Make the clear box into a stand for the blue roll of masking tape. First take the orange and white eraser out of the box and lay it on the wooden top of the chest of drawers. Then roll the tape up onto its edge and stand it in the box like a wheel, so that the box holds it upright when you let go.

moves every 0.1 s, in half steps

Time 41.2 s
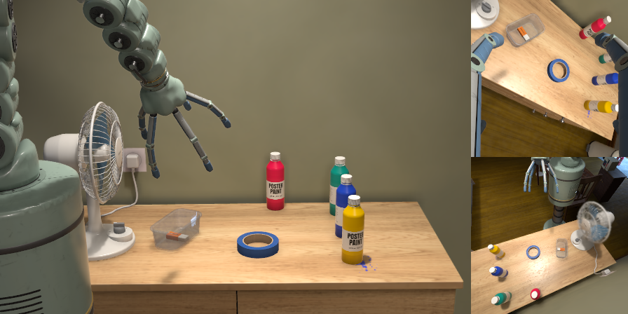C519 R468614612522582553591502459182t500400692i595469692m559581692r441581692l405469692e428509545

hold
Ri504499499l496499499
Ri515495493l485495493
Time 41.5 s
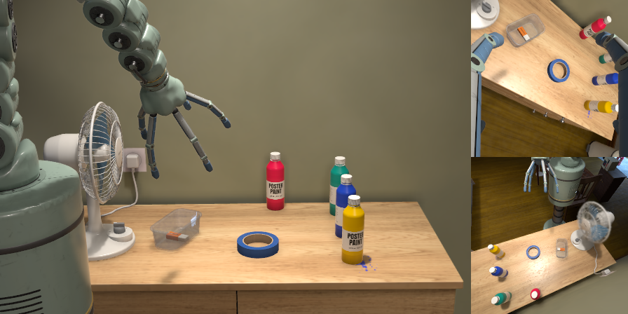C519 R468614612522582553591502459182t500400692i598468691m559581692r441581692l402468691e428509545

Ri527491486l473491486
Ri530490483l470490483
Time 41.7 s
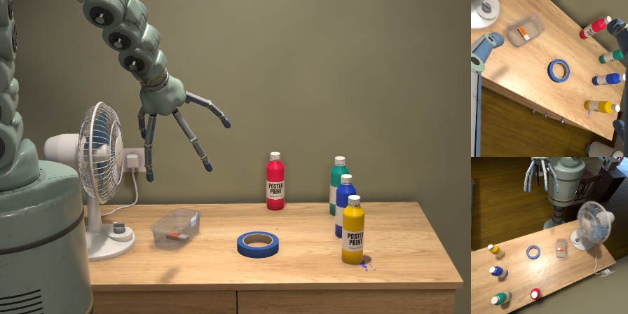C519 R468614612522582553591502459182t500400691i611464685m559581692r441581692l389464685e428509545

Ri526492483l474492483
Ri516495487l484495487
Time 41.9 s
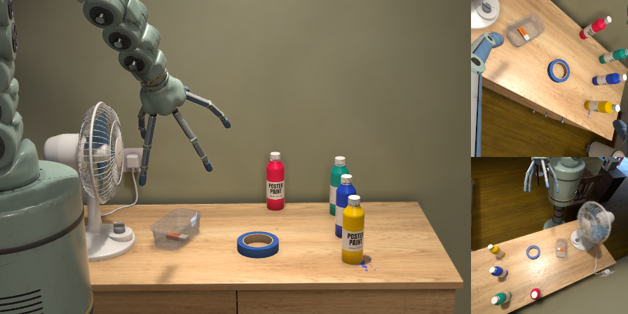C519 R468614612522582553591502459182t500400691i633457670m559581692r441581692l367457670e428509545

hold
hold
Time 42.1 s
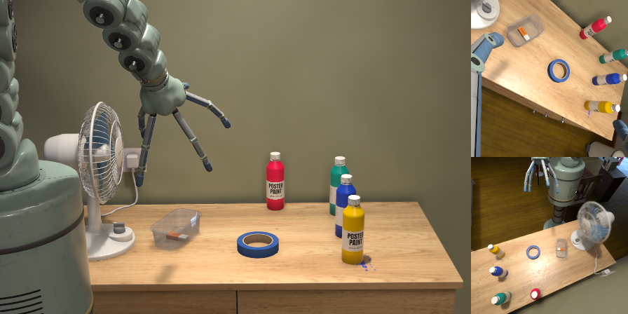C519 R468614612522582553591502459182t500400692i638455666m559581692r441581692l362455666e428509545

R499502504
R493512521499500501500t500506500m497495500r503495500
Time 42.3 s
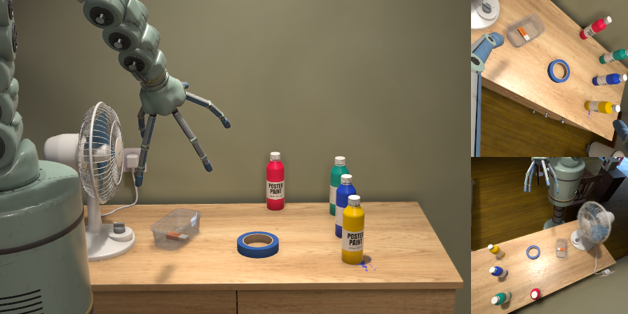C519 R467614613522582553591502459182t500400692i638455665m559581692r441581692l362455665e428509546

R489526543496500504500t500512500m493491500r507491500
R485538564490500507500t500511500m493491500r507491500
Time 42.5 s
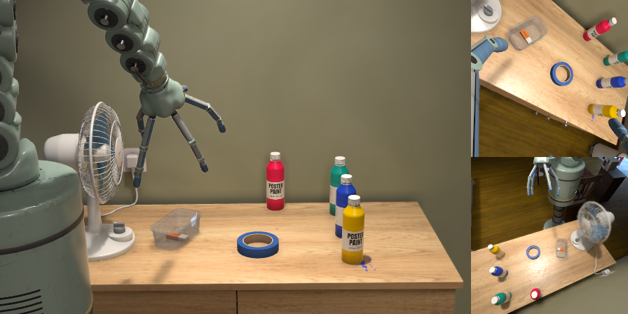C519 R466617616521583552591503459174t500407692i638455665m555575692r445575692l362455665e430510550

R481546577486500509500t500509500m494491500r506491500
R477550587483500512500t500506500m494491500r506491500
